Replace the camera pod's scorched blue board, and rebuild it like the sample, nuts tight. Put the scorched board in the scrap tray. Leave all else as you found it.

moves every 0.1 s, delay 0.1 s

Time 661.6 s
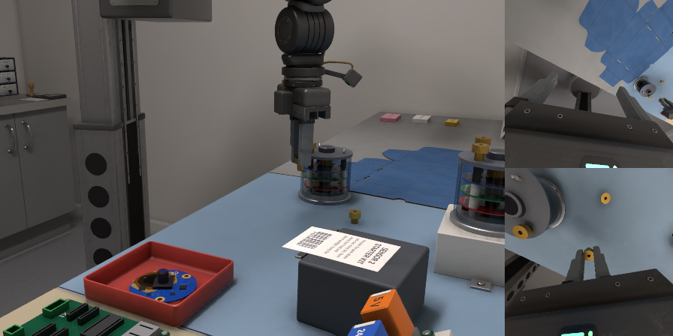C516 R522554456501600500544500410018e476451435 L590476583500600500482500402110e540404622

R529481532500445501500
R535491539500446500500
R537498541500449500500
R535499540500452500500
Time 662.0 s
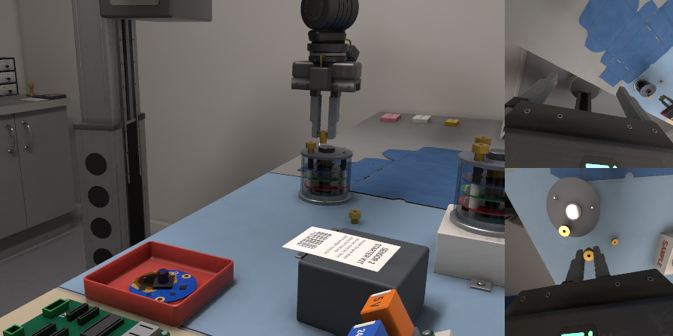C516 R534547469500600500594500466018e488445442 L590477583500600500482500402110e540404622

R527500531500463500500
R517500520500476499500
R507500508501489499500e508496508
R502499502501496500500e503495503
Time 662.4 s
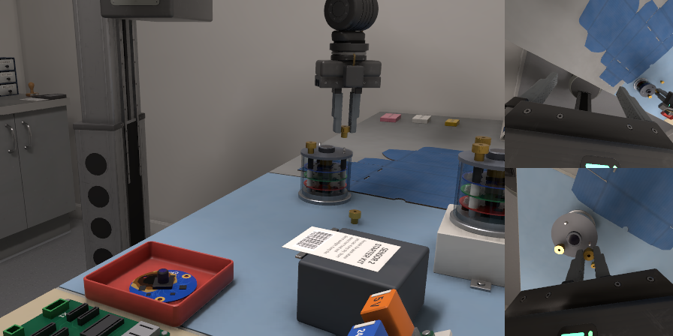C516 R544547481500600500599500512018e501444452 L590477583500600500482500402110e540404622

Re500498500
hold
hold
R500502501500497500500
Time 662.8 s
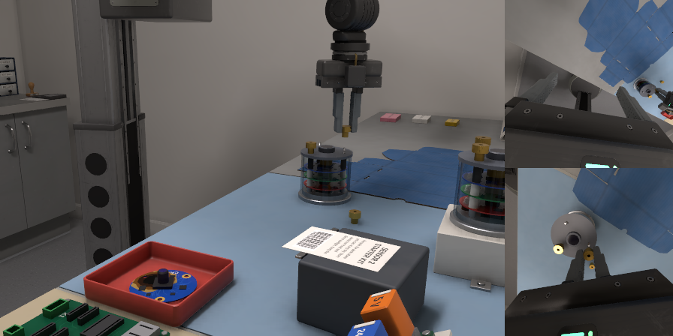C516 R545547480500600500599500514018e502443453 L590477582500600500482500402110e540405622

R500504500500494500500
R499505500500492500500
R500505500500492500500
R500505500500492500500
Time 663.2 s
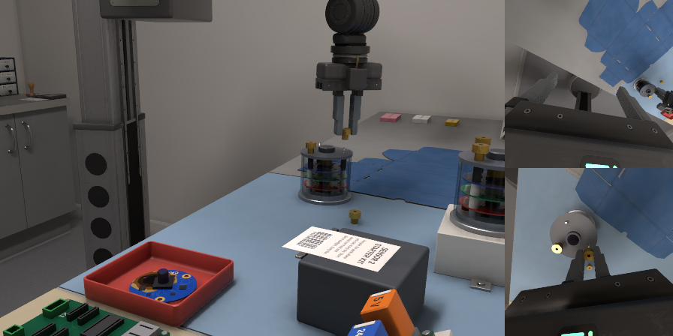C516 R545548481500600500598500522018e502443453 L590477583500600500482500402110e540404622

R500505500500492500500
R500505500500492500500
R500505500499492499500
R500505500
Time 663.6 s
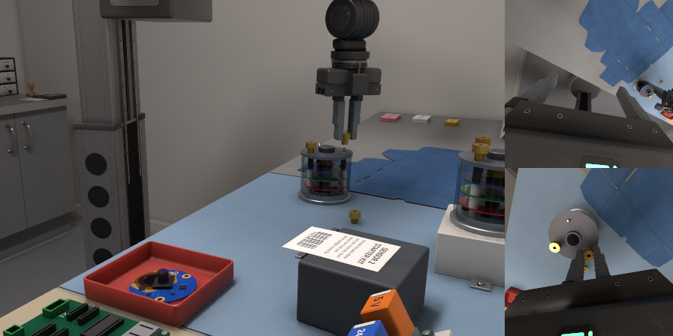C516 R545551481500600500594500533018e503444454 L590477583500600500482500402110e540404622

R499505500500498500500
R500505500
R500505500
R500505500
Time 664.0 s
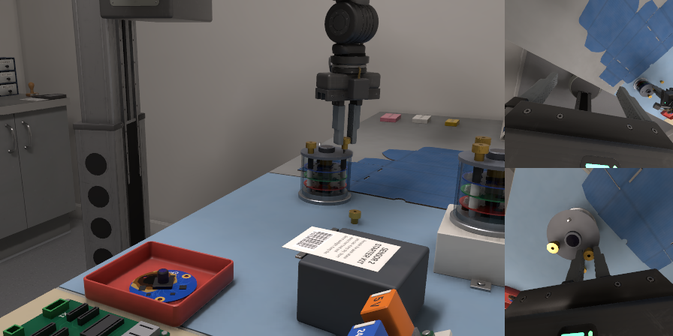C516 R545553480500600500593500536018e504446454 L590477583500600500482500402110e540404622

R500504500
R500502500
hold
hold
R500501500500511500500
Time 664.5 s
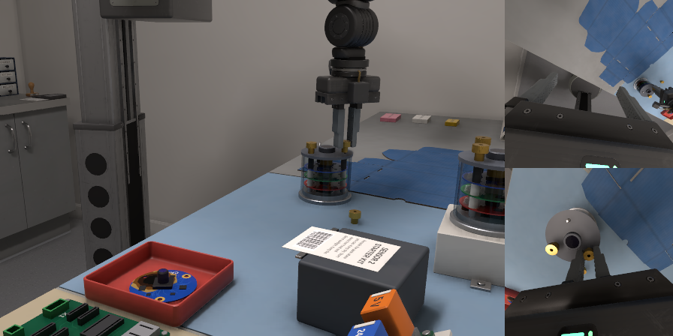C516 R545554480500600500593500536018e504447455 L590477583500600500482500402110e540404622

R500501500500525500500
R500501500500542500500
R500501500500555500500
R500501500500561500500
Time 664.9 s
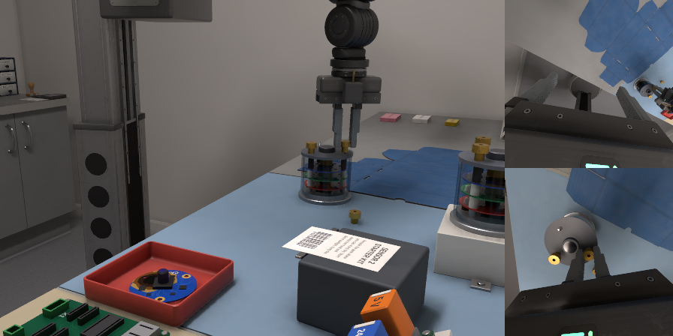C516 R545554480500600500600500495018e503449454 L590477583500600500482500402110e540404622

R500501500500562500500e497510497
R499501500500563500500
R499501500500564500500
R499501500500563500500
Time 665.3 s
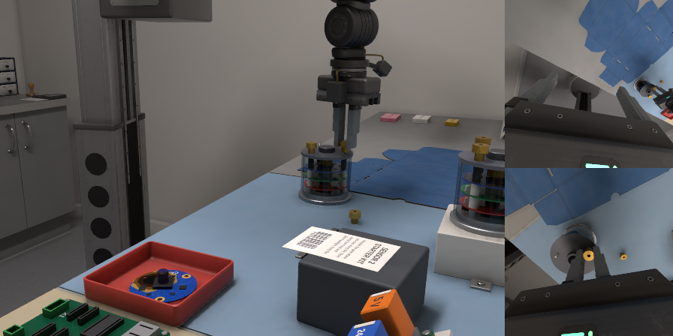C516 R545554480500600500560500420018e501453452 L590477583500600500482500402110e540404622

R499501500500563500500
R499501500500563500500e498508499
R499501500500563500500
R499501500500562500500
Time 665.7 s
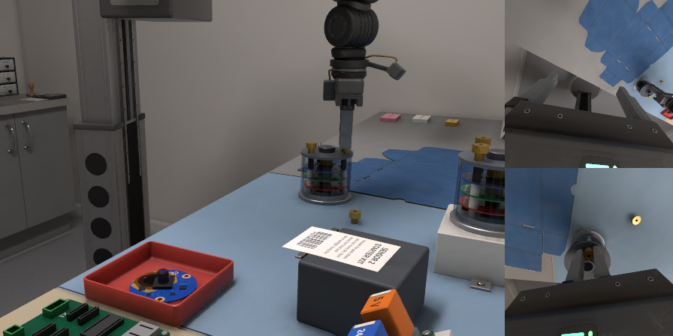C516 R545554480500600500476500403018e499457451 L590477583500600500482500402110e540404622

R499501500500563500500
R499501500500563500500
R499501500500563500500
R499501501500562500500e499505500
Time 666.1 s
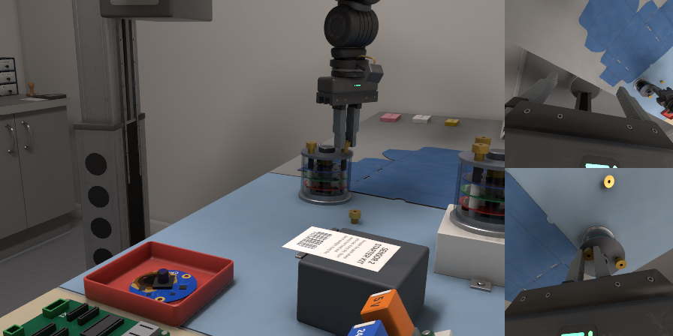C516 R545554480500600500410500457018e498461450 L590477583500600500482500402110e540404623

R499501501500562500500e502498501
R499501501500563500500
R499501501500563500500e500500500
R499501501501563500500e500500500
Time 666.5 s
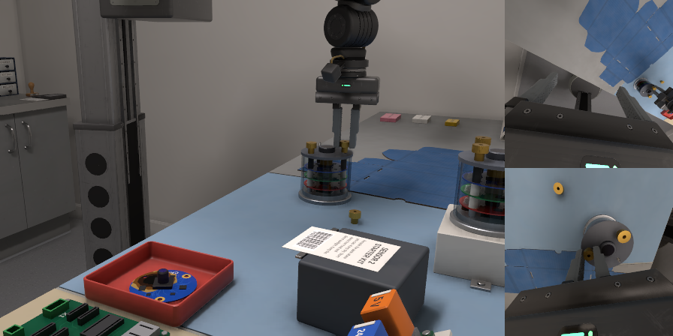C516 R545554480500600500409500542018e498462450 L590477583500600500482500402110e540404622

R499501501500563500500
R500501501500563500500e501500501
R500501501500562500500
R500501501500562500500e499503500
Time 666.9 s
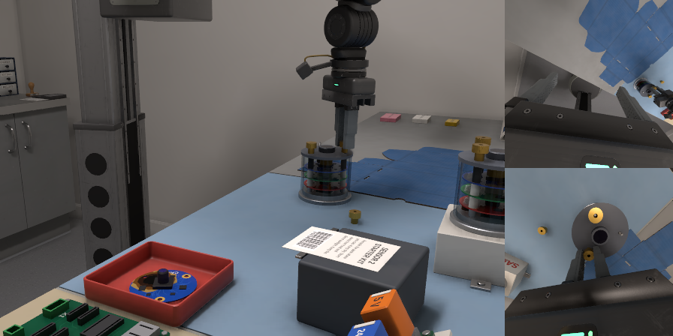C516 R545554480500600500475500597018e498462451 L590477583500600500482500402110e540404622

R500501501501558500500
R500501500501538500500
hold
R500501500500503500500
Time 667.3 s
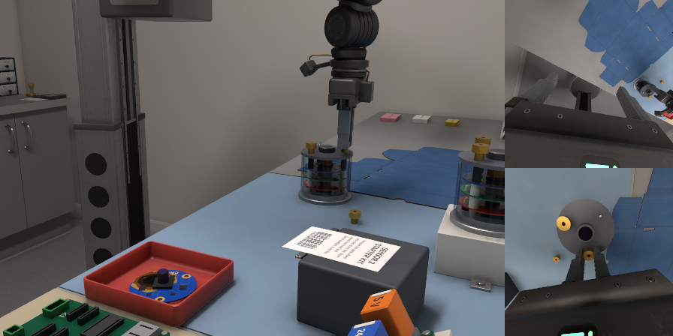C516 R545554480500600500540500592018e497464450 L590477583500600500482500402110e540404622

hold
hold
R500499500500493500510
R500497501500484500508e502491500
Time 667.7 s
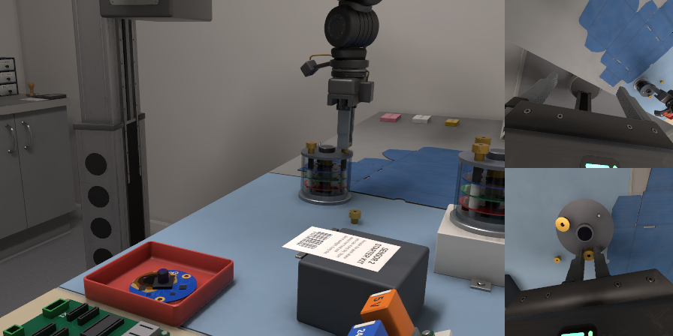C516 R545554480500600500541500591018e497464450 L590477583500600500482500402110e540404623

R500497501500466500500e505483501
R500497501500449500500
R499499500500438500500
R500500500500436500500e504490502
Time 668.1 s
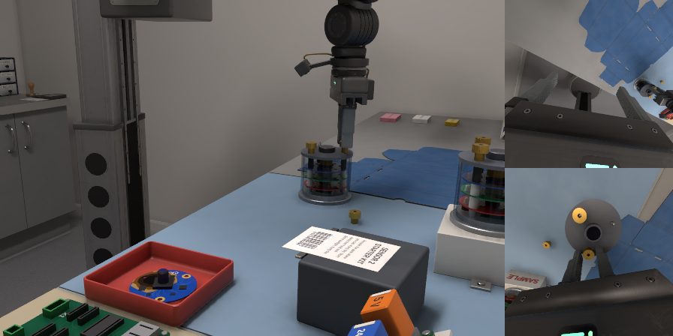C516 R545554481500600500487500599026e499459451 L590477583500600500482500402110e540404622

R500500499500436500500
R501499500500437500500
R500500500500437500500
R500500501500436500500
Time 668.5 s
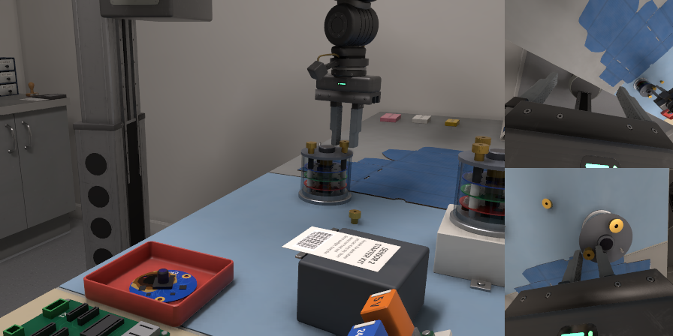C516 R545554480500600500414500551026e500456451 L590477582500600500482500402110e540404622

R499500500500437500500
R500499500500437500500
R500499500500436500500
R500500501500437500500e505489504
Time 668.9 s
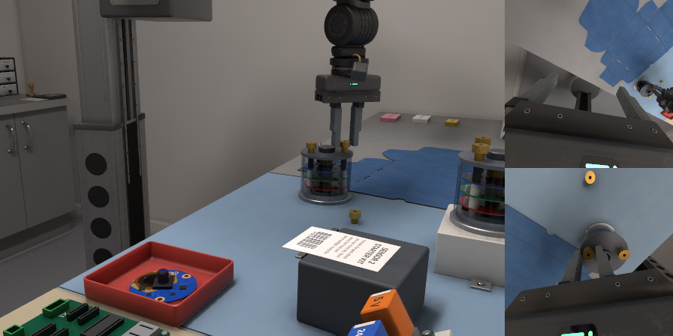C516 R544554480500600500406500465026e501453452 L590477583500600500482500402110e540404622

R500500500500436500500
R500500500500436500500
R500499500500436500500
R500499500500437500500e501498501
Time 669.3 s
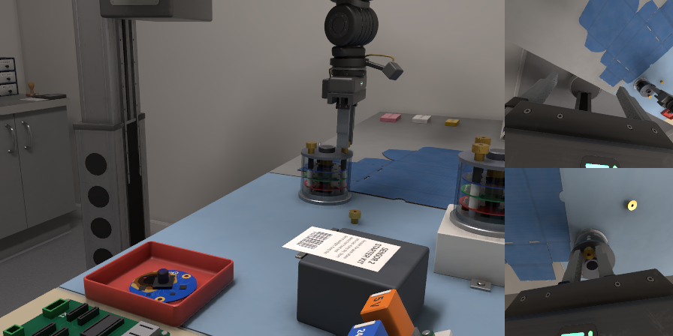C516 R545554480500600500470500405026e503449453 L590477583500600500482500402110e540404622

R500500500500437500500
R499501500500437500500e499503498
R500500500500436500500
R499500500500436500500e499501498
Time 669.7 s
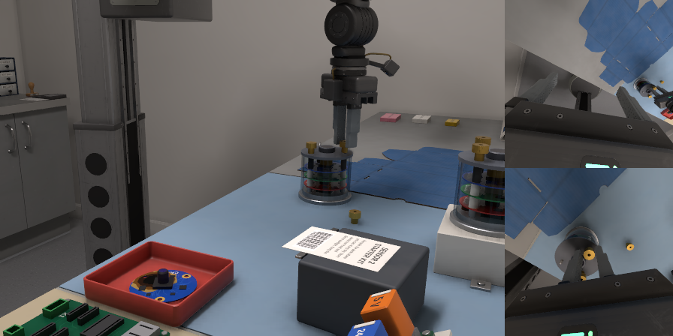C516 R545554480500600500555500417026e503448454 L590477583500600500482500402110e540404622

R500499500500437500500
R499501500500437500500e500502500 Le500500501
R500501501500436500500
R500502500500441500500e502498502
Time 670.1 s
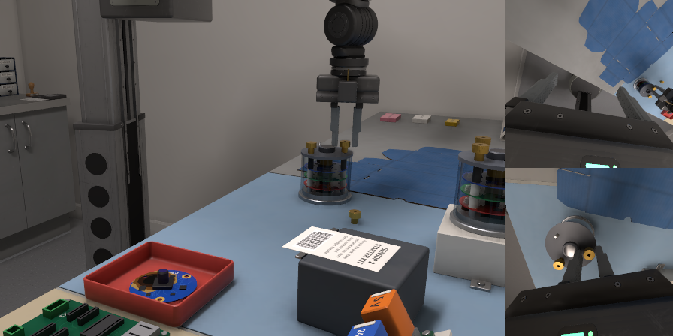C516 R545554480500600500600500492026e503447454 L590477583500600500482500402110e540404622

R500500500500462500500
R500500500500484500500
hold
hold
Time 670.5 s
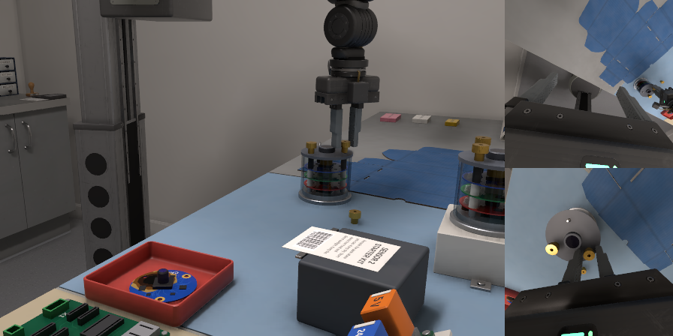C516 R545554480500600500593500537026e504447454 L590477583500600500482500402110e540404623

R500500500500501500488
R500500500500502501500
R500500500500512501500
R500500500500525500500
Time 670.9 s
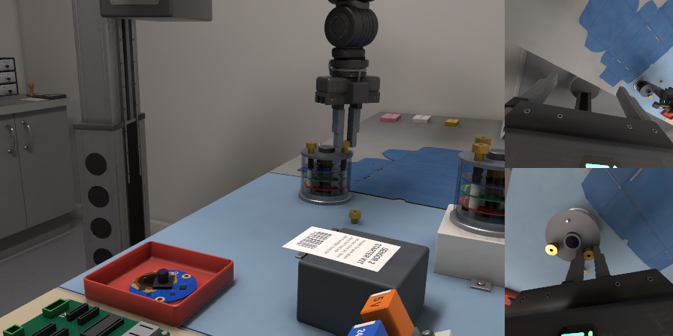C516 R545554480500600500594500535018e504447455 L590477583500600500482500402110e540404623

R500500500500542500500
R500500500500554500495
R500500500500561500500
R499500500500562500500
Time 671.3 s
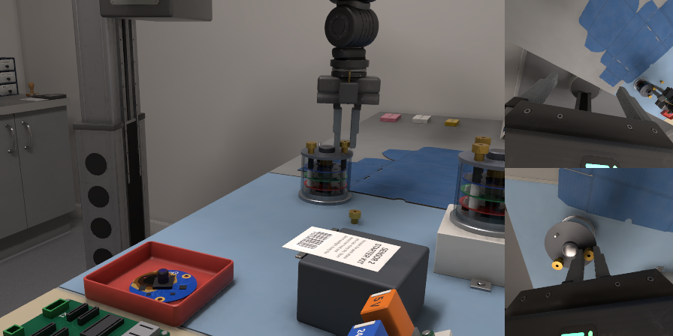C516 R545554480500600500596500473018e502450453 L590477583500600500482500402110e540404623

R499500500500562500500
R499500500500563500500
R500500501500563500500e497508498
R500500501500563500500
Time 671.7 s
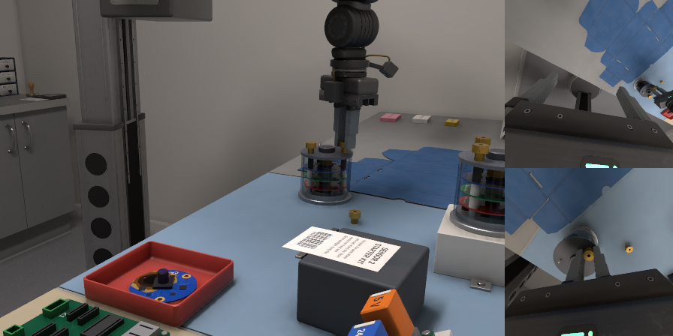C516 R545554480500600500541500409018e500455452 L590477583500600500482500402110e540404623

R500500501500563500500
R499500500500562500500
R499500500500562500500
R499500501500562500500
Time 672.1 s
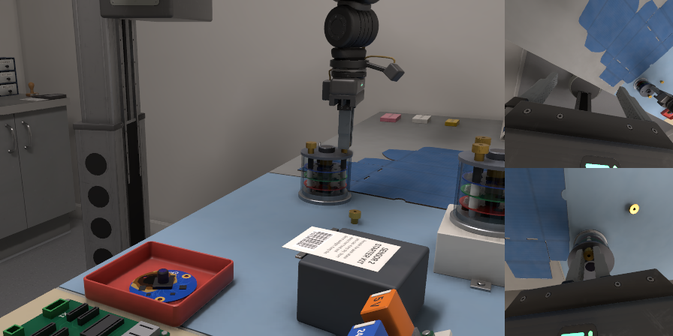C516 R545554480500600500455500411018e499458451 L590477583500600500482500402110e540404622

R499500501500562500500e499506500
R500500501500563501500
R500500501500562501500e501500501
R500500501500562500500
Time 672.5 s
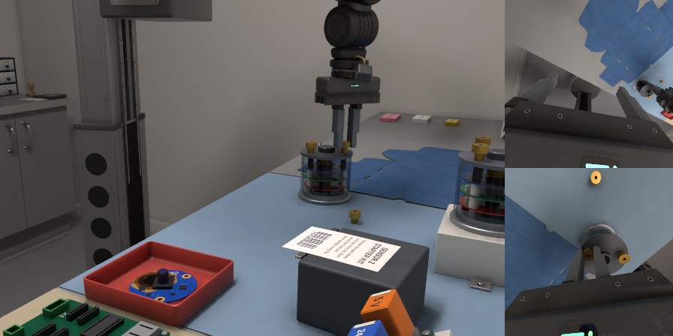C516 R545554480500600500402500478018e498462450 L590477583500600500482500402110e540404622

R500500501500562500500e500501500
R500500501500563500500e500498500
R500500500500562500500
R500500500500562500500e500499500
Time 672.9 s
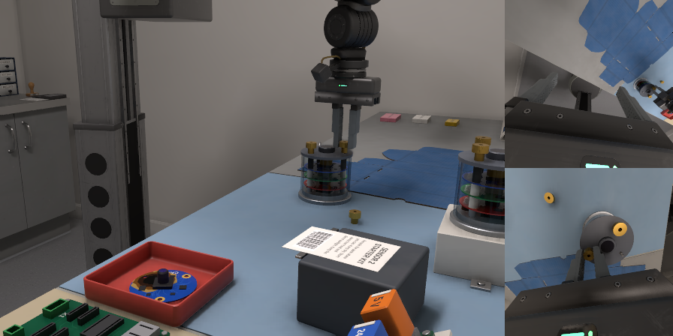C516 R545554480500600500421500561018e498462450 L590477583500600500482500402110e540404622

R500500500500563500500e502498501
R500500500500562500500
R500500500500562500500e500500500
R500500500500558500500
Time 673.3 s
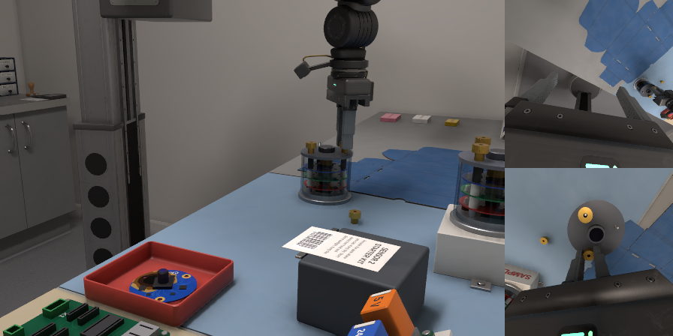C516 R545554480500600500496500600018e498462450 L590477583500600500482500402110e540404622

R500500500500539500500
hold
hold
hold
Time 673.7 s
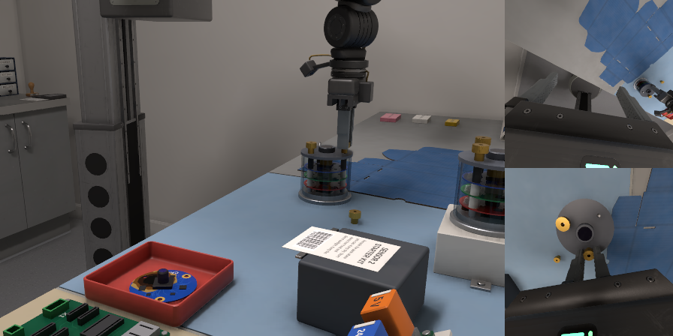C516 R545554480500600500540500592018e498463450 L590477583500600500482500402110e540404622

R500498500500494500510
R500496500500485500508e502493500
R500496500500466500500e502491500
R500497500500449500500e503489501
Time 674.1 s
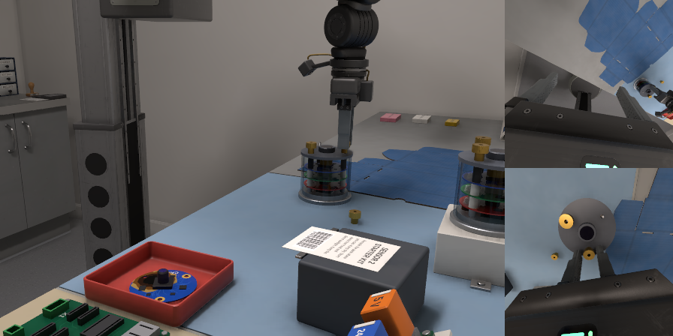C516 R545554480500600500527500596026e498462450 L590477582500600500482500402110e540404622

R500500501500438500500
R500500500500436500500
R499501500500436500500
R500500499500436500500e504489502
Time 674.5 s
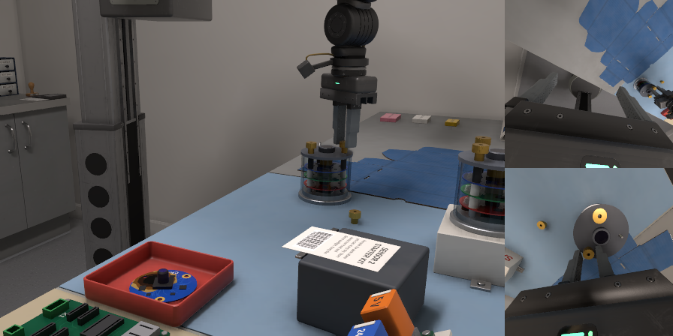C516 R545554480500600500445500584026e499458451 L590477583500600500482500402110e541404623

R500499500500436500500
R500499500500437500500
R499500501500437500500e504489503
R500500501500437500500
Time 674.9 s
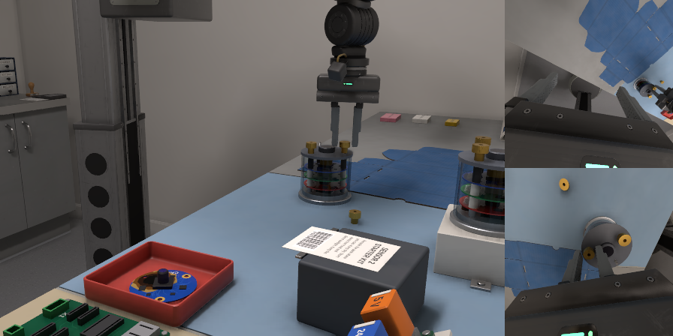C516 R545554480500600500400500509026e500454451 L590477583500600500482500402110e540404622

R500499500500437500500
R500499500500436500500
R500500500500437500500e506488504
R499500500500436500500e504491503
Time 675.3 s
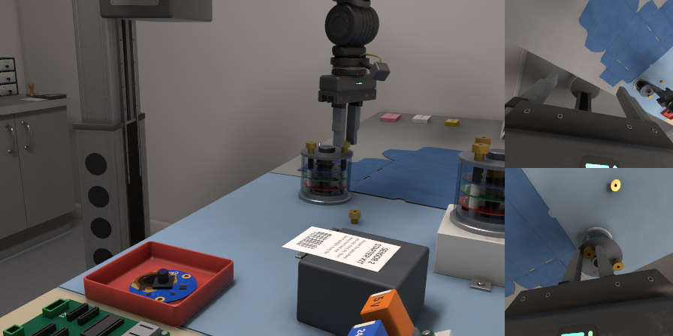C516 R545553480500600500431500428026e502450453 L590477583500600500482500402110e540404622

R500500500500436500500
R500500500500437500500e500501499
R500499500500436500500
R499500500500436500500e498503498 Le500500500
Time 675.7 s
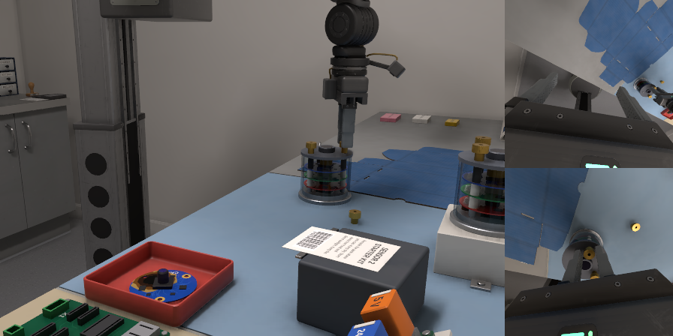C516 R545553480500600500513500401026e503447454 L590477583500600500482500402110e540404622

R500500500501436500500
R499500500501436500500e498502498
R501500500500436500500e500501500 Le500500500
R499501500500437500500
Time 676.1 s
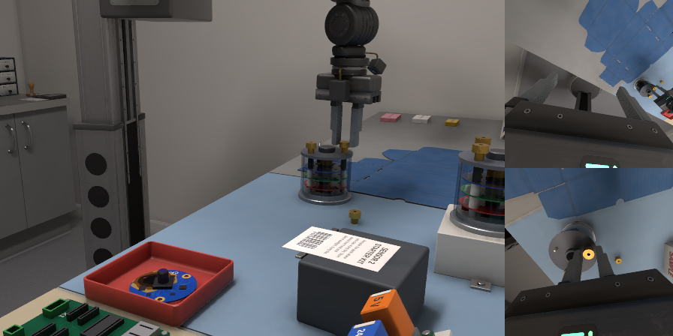C516 R545553480500600500586500449026e503447454 L590477583500600500482500402110e540404622

R500501501500437500500e501500500
R500501500500440500500 Le499497500
R500501500500461500500
R500499500500484500500
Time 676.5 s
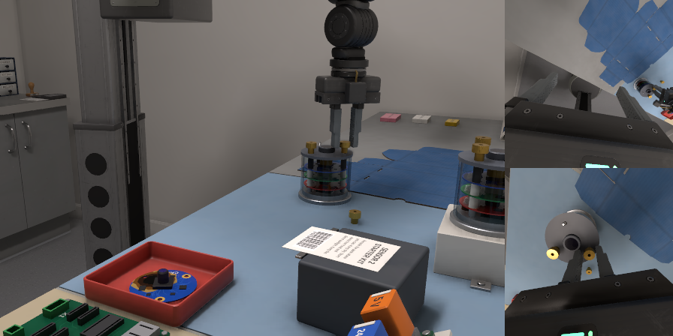C516 R545554480500600500595500531026e503447454 L590477583500600500482500402110e540404622

hold
R500499500500500500500
R500500500500500500488
hold
hold
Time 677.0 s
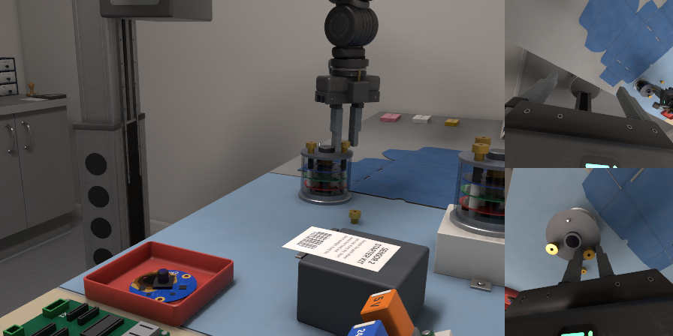C516 R545554480500600500593500536025e504446455 L590477583500600500482500402110e540404623

hold
R500500500500502500500
R500500500500512500495
R500500500500525500500
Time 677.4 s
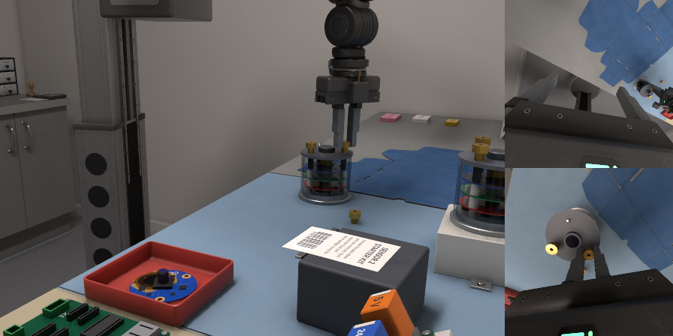C516 R545554480500600500593500536018e504447455 L590477583500600500482500402110e540404623

R500500500500541500500
R500500500500554500500
R500500500500560500500
R500500500500562500500
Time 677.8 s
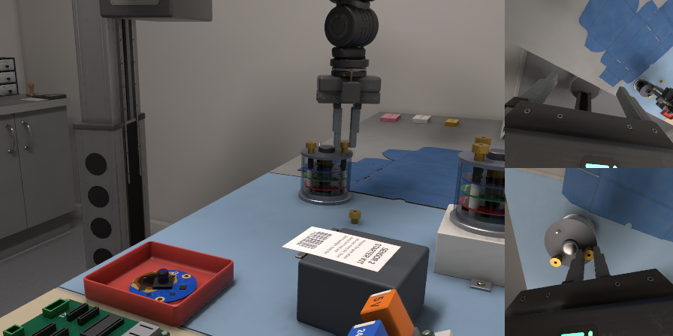C516 R545554480500600500599500484018e502450453 L590477583500600500482500402110e540404623

R500500500500562500500
R500500500500562500500
R500500500500562500500
R500500500500563500500
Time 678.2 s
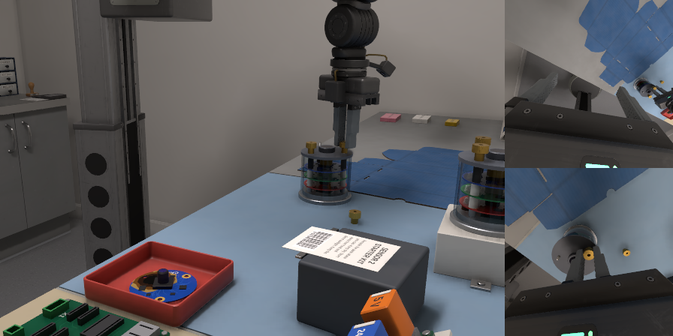C516 R545554480500600500551500414018e500455452 L590477583500600500482500402110e540404623

R500500500500562500500e498508499
R500500500500562500500
R499500501500563500500
R499500501500562500500
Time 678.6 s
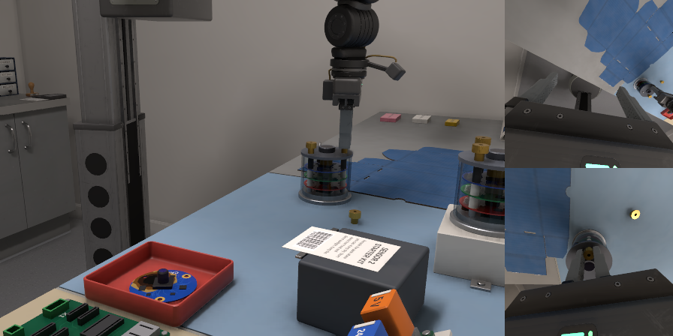C516 R545554480500600500465500406018e499458451 L590477583500600500482500402110e540404623

R500500501500562500500e499507500
R500500501500563500500
R500500501500562500500e500500500
R500500501500563500500
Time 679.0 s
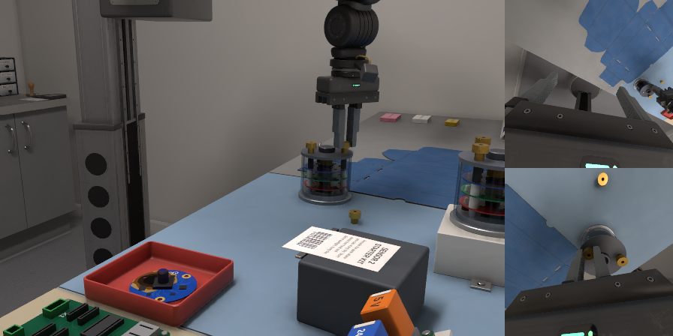C516 R545554480500600500406500467018e498462450 L590477582500600500482500402110e540404623

R500500501500561500500e502498501
R499500500500563500500e502499501
R499500500500562500500
R499500500500563500500e500500500
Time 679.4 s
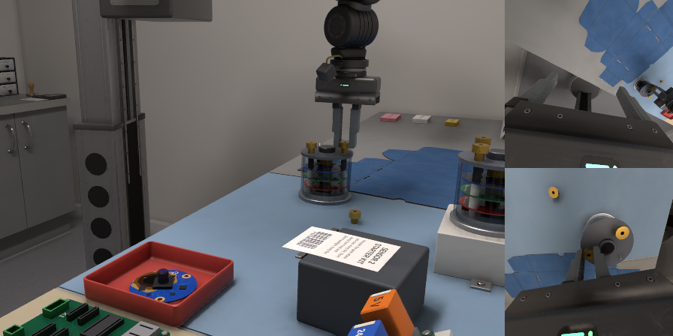C516 R545554480500600500414500552018e498461450 L590477583500600500482500402110e540404622

R500500500500563500500
R500500500500562500500e500499500
R500500500500563500500e500499500
R500500500500558500500
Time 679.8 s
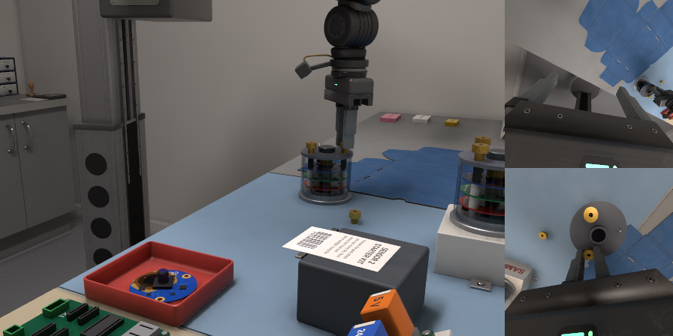C516 R545554480500600500486500599018e498462450 L590477583500600500482500402110e540404623

R500500500500538500500e500501500
R500500500500516500500
hold
hold
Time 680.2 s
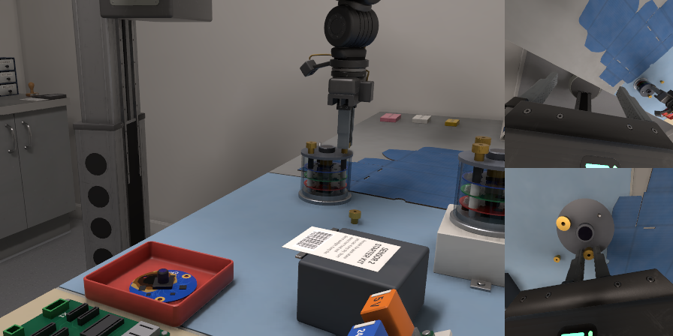C516 R545554480500600500540500592018e498462450 L590477583500600500482500402110e540404622

R500499500500494500510
R500497500500485500508
R500497500500466500500
R499498500500448500500
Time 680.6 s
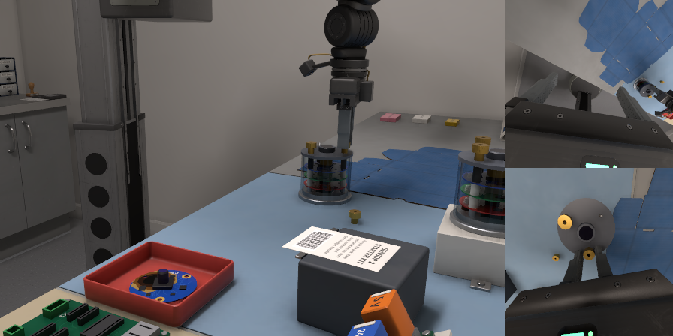C516 R545554480500600500532500595028e498461450 L590477583500600500482500402110e540404622

R499500501500439500500e503490501
R500500501500437500500
R501500500500436500500
R500499500500437500500e504490502
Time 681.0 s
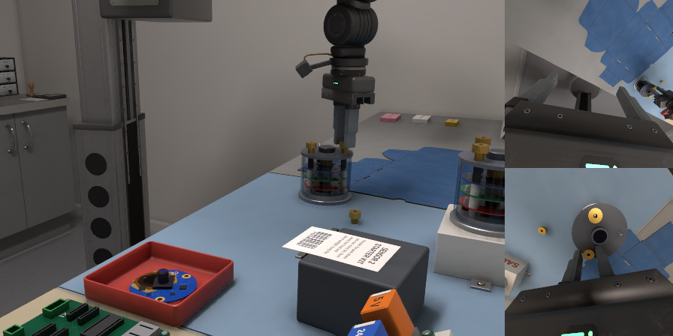C516 R544554480500600500454500589026e499458451 L590477583500600500482500402110e540404622

R500500500500436500500
R500499500500436500500
R499500500500437500500e504488503
R500499500500437500500
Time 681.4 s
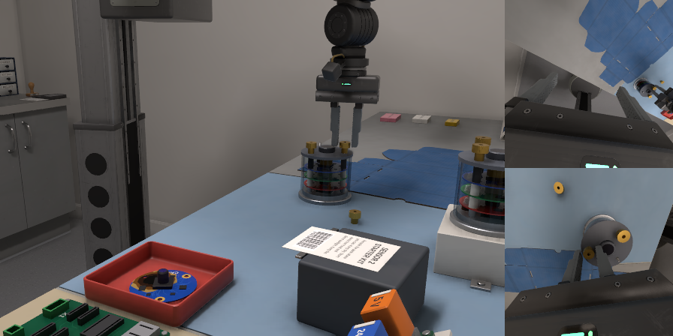C516 R545554480500600500402500520026e500454451 L590477583500600500482500402110e540404622

R500500500500436500500
R500500500500437500500
R500500500500437500500
R500499500500437500500
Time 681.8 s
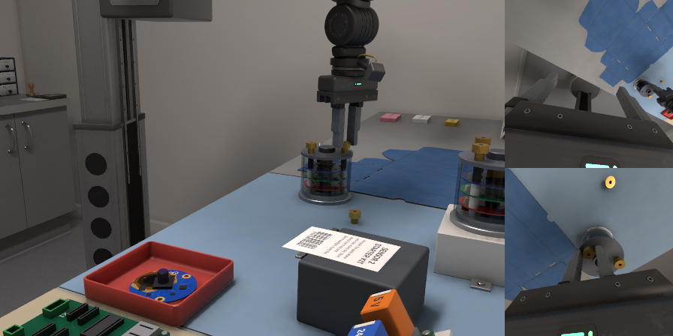C516 R545554480500600500423500436026e502450453 L590477583500600500482500402110e540404622

R500500500500436500500
R500499501500436500500e502497502
R499500501500437500500e499502498
R499500500500437500500
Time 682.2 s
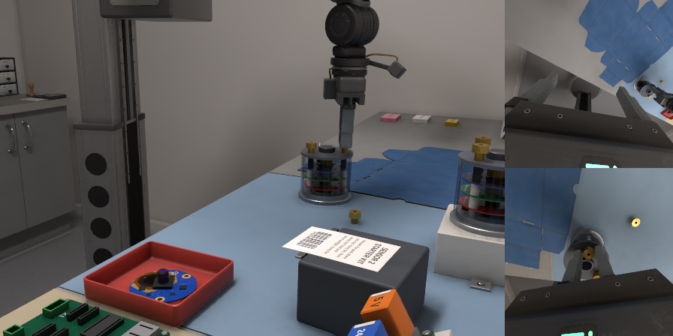C516 R545553480500600500503500400026e503447454 L590477583500600500482500402110e540404622

R500500499500436500500e500500499
R500499500501437500500
R499501500500436500500e499502498
R500501500500436500500
